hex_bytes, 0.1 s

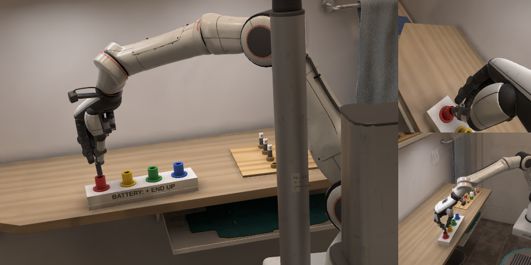R -311 504 1393, 1 100 0, -61 0 79, 3, tips 21 54 176, 34 79 179, 9 79 177, -14 61 80, -31 60 72. Camera 639, -3 31 95, 100 8 0

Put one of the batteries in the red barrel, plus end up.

7F980481A7D48587FFFFF800800800800800800800800800800800800800800800
